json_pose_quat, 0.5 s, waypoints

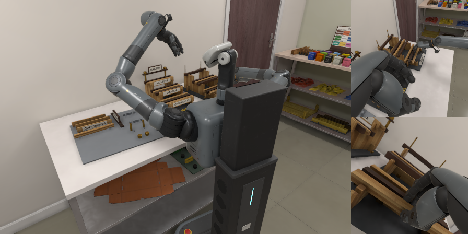R 698 -463 76, 39 16 -91, 87 26 42, 11, tips 17 33 123, 25 61 124, 6 61 125, -14 60 121. L 466 -4 448, -40 -34 -85, -76 64 10, 29, tips 17 -24 123, 26 -70 125, 6 -70 124, -15 -70 121. Base. Camera -630 528 728, 80 -36 -48, -43 -90 -3
{"right": {"position": [0.698, -0.463, 0.076], "rotation": [0.111, 0.579, 0.786, 0.185], "gripper": 0.011, "thumb": [0.017, 0.033, 0.123], "index": [0.025, 0.061, 0.124], "middle": [0.006, 0.061, 0.125], "ring": [-0.014, 0.060, 0.121]}, "left": {"position": [0.466, -0.004, 0.448], "rotation": [0.265, 0.418, -0.866, 0.070], "gripper": 0.029, "thumb": [0.017, -0.024, 0.123], "index": [0.026, -0.070, 0.125], "middle": [0.006, -0.070, 0.124], "ring": [-0.015, -0.070, 0.121]}, "base": [0.000, 0.000, 0.000]}

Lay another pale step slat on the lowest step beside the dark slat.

{"right": {"position": [0.699, -0.463, 0.093], "rotation": [0.110, 0.579, 0.786, 0.185], "gripper": 0.000, "thumb": [0.019, 0.054, 0.116], "index": [0.024, 0.049, 0.120], "middle": [0.006, 0.055, 0.122], "ring": [-0.014, 0.058, 0.121]}, "left": {"position": [0.466, -0.004, 0.447], "index": [0.025, -0.069, 0.125], "ring": [-0.014, -0.071, 0.121]}}
